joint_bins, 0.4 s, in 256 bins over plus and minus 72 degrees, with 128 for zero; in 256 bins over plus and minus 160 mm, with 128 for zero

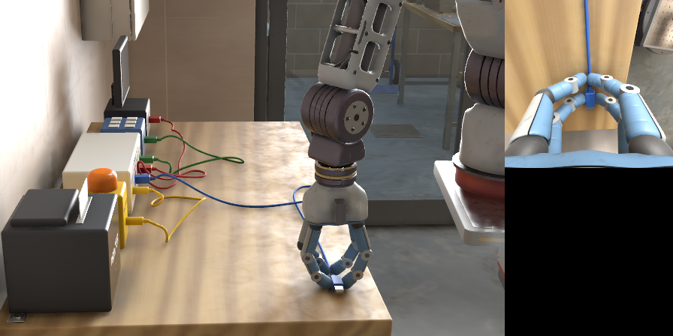R joints -43 32 128 2 22 -147, 592 286 14, -3 -1 -100, -99 -15 3, 0, tips 19 -10 145, 18 5 143, -18 15 146, -18 -13 146. Torso joints 387. Base. Camera 635 1332 536, 7 -94 -32, -100 -8 1

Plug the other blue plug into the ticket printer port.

128 128 129 127 126 130 19 128 129 128 128 127 128 128 130 129 128 127 129 128 128 128 128
